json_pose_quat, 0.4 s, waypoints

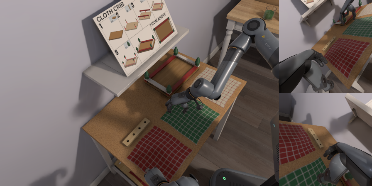R 532 -171 116, 1 0 -100, 100 8 1, 57, tips 17 10 123, 27 83 125, 6 84 125, -13 40 66. L 539 227 149, 0 -1 -100, -75 66 -1, 58, tips 17 -10 123, 27 -84 125, 6 -84 124, -13 -40 67. Base. Camera 459 471 1058, 25 -58 -77, -95 -29 -9
{"right": {"position": [0.532, -0.171, 0.116], "rotation": [0.003, 0.680, 0.734, 0.004], "gripper": 0.057, "thumb": [0.017, 0.010, 0.123], "index": [0.027, 0.083, 0.125], "middle": [0.006, 0.084, 0.125], "ring": [-0.013, 0.040, 0.066]}, "left": {"position": [0.539, 0.227, 0.149], "rotation": [0.004, 0.411, -0.911, 0.004], "gripper": 0.058, "thumb": [0.017, -0.010, 0.123], "index": [0.027, -0.084, 0.125], "middle": [0.006, -0.084, 0.124], "ring": [-0.013, -0.040, 0.067]}, "base": [0.000, 0.000, 0.000]}

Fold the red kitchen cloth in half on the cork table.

{"right": {"position": [0.539, -0.069, 0.067], "rotation": [-0.001, 0.767, 0.641, -0.001], "middle": [0.006, 0.083, 0.125], "ring": [-0.013, 0.041, 0.066]}, "left": {"position": [0.595, 0.152, 0.070], "rotation": [0.004, 0.462, -0.887, -0.002], "thumb": [0.017, -0.010, 0.124], "ring": [-0.013, -0.040, 0.066]}, "base": [0.000, 0.000, -0.001]}
